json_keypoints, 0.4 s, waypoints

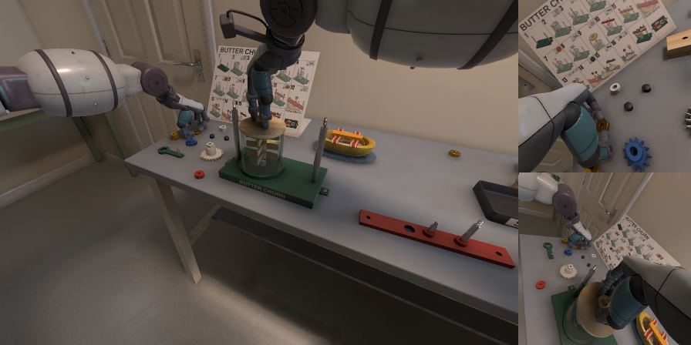R 693 251 174, 0 0 -100, 77 64 0, 28, tips 22 32 153, 35 79 155, 9 82 155. L 805 587 -1, 0 0 -100, -100 8 0, 11, tips 24 -35 133, 26 -78 135, 9 -56 78. Base. Camera 260 39 372, 71 36 -61, 45 -89 0
{"right": {"points": [692.8, 251.5, 294.3, 674.3, 235.8, 174.3, 711.6, 266.7, 174.2], "thumb": [21.6, 31.6, 153.4], "index": [34.8, 78.5, 155.2], "middle": [9.1, 82.4, 154.7]}, "left": {"points": [804.9, 586.7, 119.0, 789.1, 588.4, -1.0, 820.4, 585.7, -1.0], "thumb": [24.3, -35.3, 133.0], "index": [26.2, -78.2, 134.8], "middle": [8.8, -56.1, 78.2]}, "base": [0.0, 0.0, 0.000]}

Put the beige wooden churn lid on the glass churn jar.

{"right": {"points": [693.1, 251.2, 298.3, 670.0, 232.5, 178.3, 715.9, 270.0, 178.2], "thumb": [21.5, 28.2, 153.0], "index": [33.7, 87.5, 154.8], "middle": [9.2, 87.4, 154.3]}, "left": {"points": [805.3, 587.5, 118.6, 795.1, 588.1, -1.4, 815.1, 586.2, -1.4], "thumb": [24.6, -41.2, 131.1], "index": [27.2, -71.8, 132.5], "middle": [8.8, -55.5, 78.8]}, "base": [-0.2, 0.2, 0.000]}
